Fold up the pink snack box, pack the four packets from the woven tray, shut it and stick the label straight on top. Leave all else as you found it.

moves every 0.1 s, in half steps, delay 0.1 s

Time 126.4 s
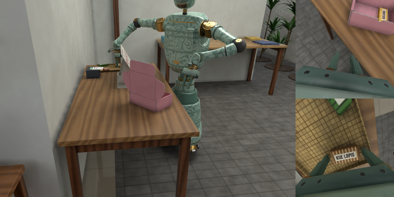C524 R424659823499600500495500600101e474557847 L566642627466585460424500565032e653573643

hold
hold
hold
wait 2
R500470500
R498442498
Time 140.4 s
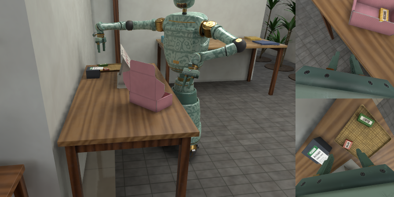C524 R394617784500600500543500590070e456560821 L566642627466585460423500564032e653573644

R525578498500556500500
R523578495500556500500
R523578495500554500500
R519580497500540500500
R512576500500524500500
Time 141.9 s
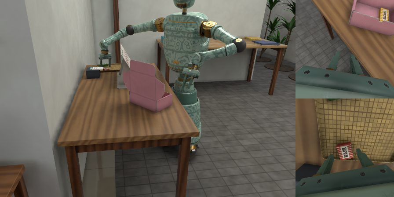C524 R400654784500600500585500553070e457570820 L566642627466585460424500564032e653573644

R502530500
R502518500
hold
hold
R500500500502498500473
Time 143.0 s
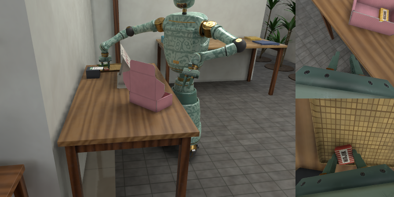C524 R400658784500600500585500553047e457573818 L566642627466585460423500564032e653573644

R500428500500496500500
R494400501500482500500
R486390502500464500500
R477384503500448500500
R473382504500436500500
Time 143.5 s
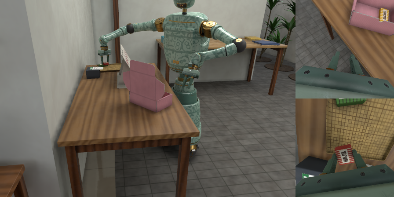C524 R399641784499600500577500564047e457566823 L566642627466585460423500564032e653573644

R471382504500432500500
R473390504500436500500
R484430502500458500500
hold
R500498500
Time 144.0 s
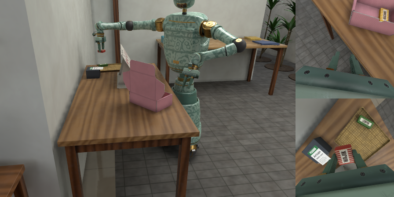C524 R392613785500600499535501594047e456561821 L566642627466585460423500564032e653573644

hold
R502500500500500500500
B502503504
B506509512
B511516522
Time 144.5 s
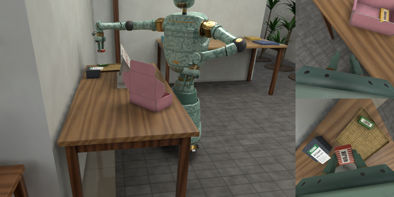C524 R392614783500600499533501594047e456561820 L568642626467585459423500564032e654573644

B515523530
R503496496502500500500 B518529538
B521533544
B523537550
B525541553
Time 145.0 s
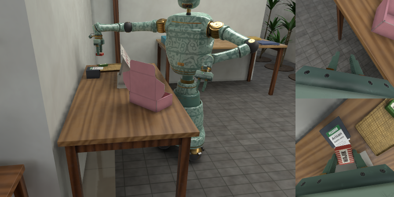C524 R397613742500600500520500598047e455561790 L591642609472585456415500553032e672573639

B526543556
B527544558
B527544558
B526543556
B524540552
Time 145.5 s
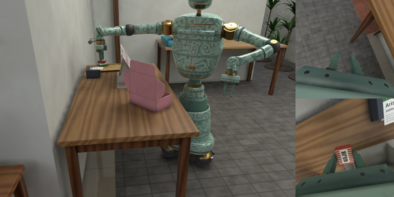C524 R414613679500600500500500600047e461561739 L632642589482585451406500535032e705573634

R500498502 B522536548
B520531542
B517526535
B513520526
B509514518
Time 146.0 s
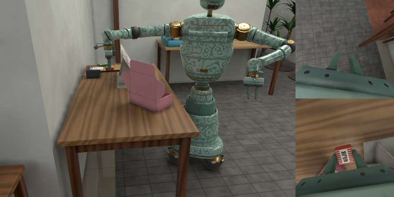C524 R436613635500600500484500599047e474561699 L665643579489585449402500520032e731573636

B504507509
hold
hold
hold
hold
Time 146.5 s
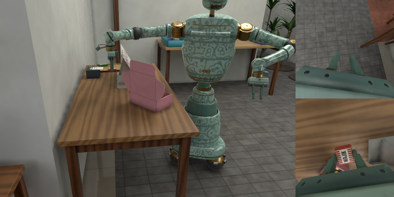C524 R440613629500600500482500598047e478561691 L670642579491585448402500518032e737573637

R541506510500476500500
R582518520500452500500
R612526521500448500500
R624530506500456498500
R626532480500464498500
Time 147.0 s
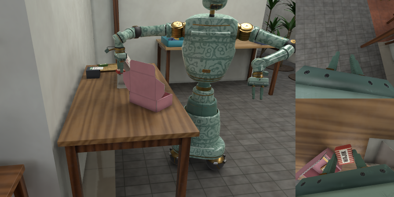C524 R457617632499600500455500589047e477559701 L670642579491585448402500518032e737573637

R621532459500468498500
R614532440500472498500
R606530425500476498500
R596528413500480498500
R587524404500482500500
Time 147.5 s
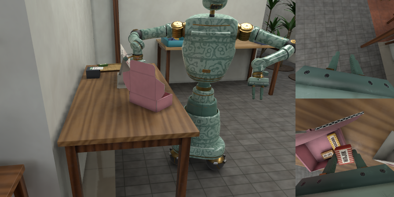C524 R487626618500600500433500575047e478565692 L670642579491585448402500518032e737573637

R580522399498482500500e538526392
R571520401498484500500e546522398
R544512436
R518504476
R498498500498500502500
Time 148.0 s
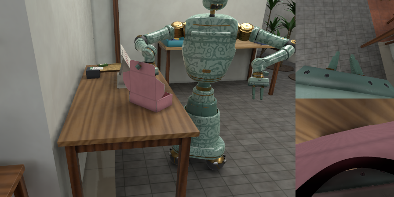C524 R503631596500600501425500566047e487572667 L670642578491585448402500518032e737573637

R497498504
hold
hold
hold
hold
hold
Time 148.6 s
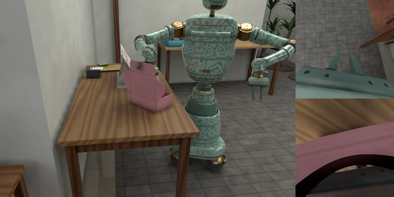C524 R503631596500600500425500566047e487572667 L670642579491585448402500518032e737573637

R500534500
R500570498
R500592498
R500592500500500500500
R502578502
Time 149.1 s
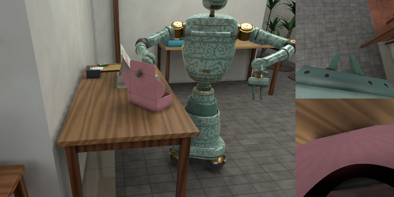C524 R503645596500600500425500566047e489577666 L670642579491585448402500518032e737573637

R500560502
R500544500
R500536500
R500522502
hold
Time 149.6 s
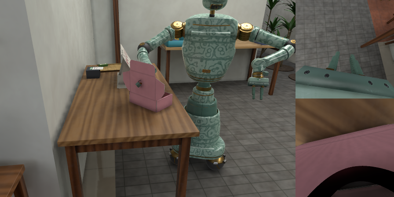C524 R503659596500600500425500566048e493585665 L670642579491585448402500518032e737573637

hold
hold
R500500500
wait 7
R500500500500500500510
R500500500500500500508
hold
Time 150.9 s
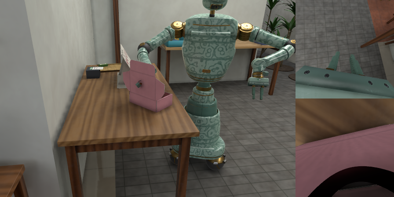C524 R503659596500600500425500566057e493585665 L670642579491585448402500518032e737573637

hold
R500488502
R500452502
R500414502
R499396506
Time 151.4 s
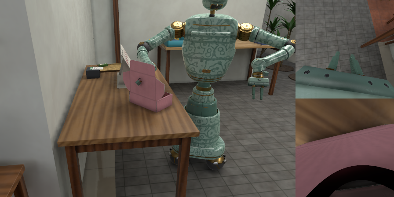C524 R503653596500600500425500566055e492583666 L670642579491585448402500518032e737573637

R491396517500500500500
R470414550498498502500
R449434581496498501500
R431448595495496503500
R420452591495496503500
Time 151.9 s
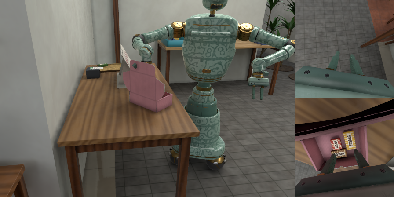C524 R496631608498600497424501565055e483572677 L670642579491585448402500518032e737573637

R409454579495496505500
R399452568495496505500
R392450557493496505500
R388450548493496505500
R387450542493494505500
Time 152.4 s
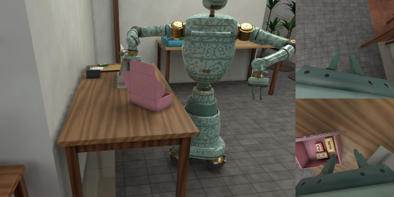C524 R471619626494599491422501562055e477561701 L670642579491585448402500518032e737573637

R387450538493494505500
R389448542491496507500
R399452542493496507500
R439470529495498505500
hold
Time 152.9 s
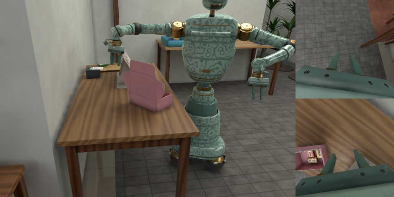C524 R443606636491598484419501558055e477555711 L670642579491585448402500518032e737573637

hold
hold
R500500500
hold
B499498498
B496494492
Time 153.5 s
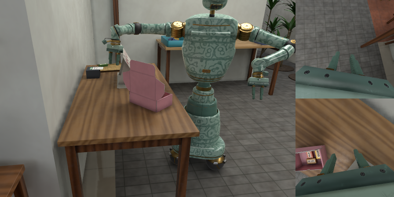C524 R442606637490598484419501558055e477554712 L670642579491585448402500518032e737573637

B492489485
B488483477
B485478470
B481473463
B478469458
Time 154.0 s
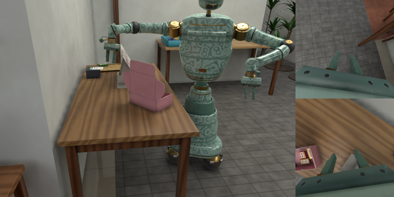C524 R432606654488598485423501563055e472554727 L656642581487585449403500524032e726573635

B475466453
B473464450
B472462447
B471461447
B471461446
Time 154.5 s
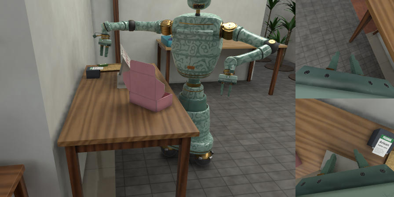C524 R412606703486598487435501576055e463554768 L620642594479585452408500540032e698573635

B472462448
B474464450
B476467454
B478470458
B481473464
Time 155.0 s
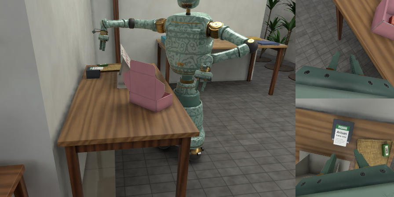C524 R399606760484598489450501586055e462554814 L583642614471585457417500556032e668573639

B484478470
B488483477
B493489485
B497495493
hold
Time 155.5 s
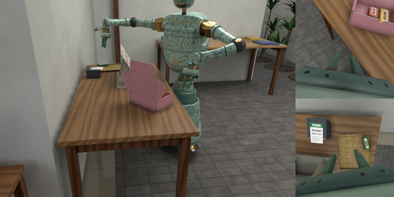C524 R397606791483598491459501591055e465554839 L566642627466585460423500564032e652573644

hold
hold
hold
hold
hold
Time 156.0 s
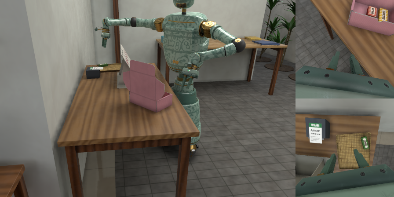C524 R397606792483598491459501591055e465554839 L565642627466585460424500565032e652573644

R489538535497498506500
R478578569494494511500
R470598591494494515500
R470598591494494515500
R473596589494492515500
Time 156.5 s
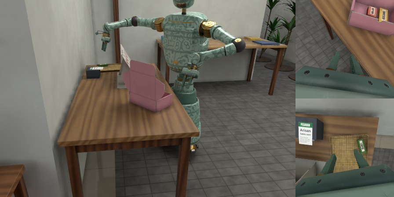C524 R393619803478597488456501590055e468552843 L565642627466585460424500565032e652573644

R473596583494492515500
R478596567496496514500
R485590546499498510500
R494556523
hold
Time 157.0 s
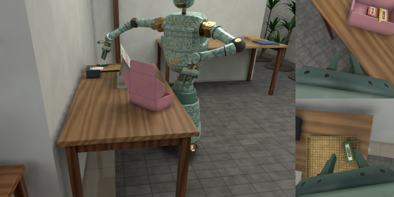C524 R387644821468593482452500588055e467557842 L565642627466585460424500565032e652573644

R502502502500500502500
hold
hold
hold
R500498500
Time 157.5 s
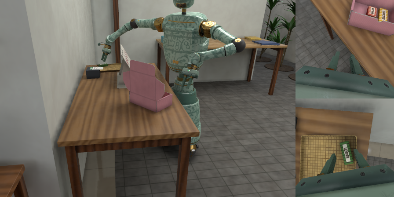C524 R387646822467593482451500587055e467558842 L565642627466585460424500565032e652573644

hold
R500500500500500500460
R498512502500498500460
R495522503500496498478
R495524503500496498500
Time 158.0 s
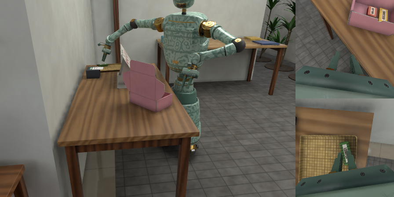C524 R387648822467593482451500587014e466558841 L565642627466585460424500565032e652573644

R498520502500498500500
R500518500
R502516500
hold
hold
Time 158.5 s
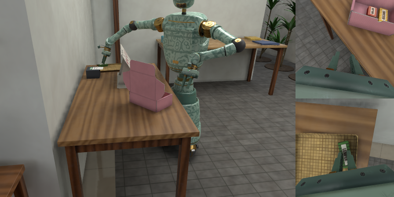C524 R386653822468593481449500586014e464562838 L565642627466585460424500565032e652573644

R500500500
hold
hold
R500500500
R500502500
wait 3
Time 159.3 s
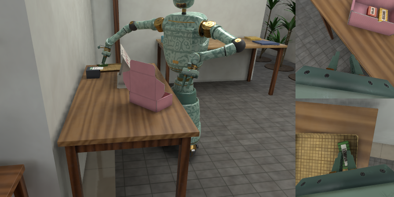C524 R386654822468593481449500586014e464563838 L565642627466585460424500565032e652573644

R502502502
hold
R502504500
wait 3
R504502499
R507502495
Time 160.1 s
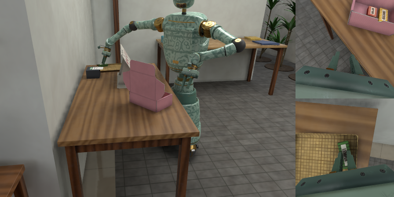C524 R386654822467593481450500586014e464563838 L565642627466585460424500565032e652573644

R511502494
R513504492
R513502492
R511502492
hold
